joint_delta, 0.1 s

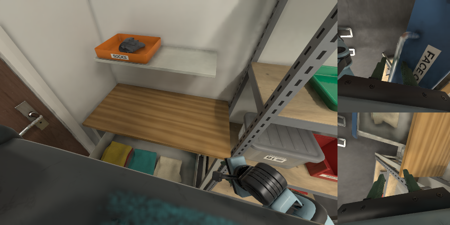R joints 17 32 -41 135 16 -95 117, 330 -146 903, 44 13 -89, 79 42 45, 48. L joints 22 56 -92 114 -22 -51 12, 201 237 694, 50 -15 -85, 86 -1 51, 38. Torso joints 519. Base. Head 15 47. Camera 86 21 1443, 66 18 -73, 26 -97 0

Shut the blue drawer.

L500500500500500500500494 B500500500
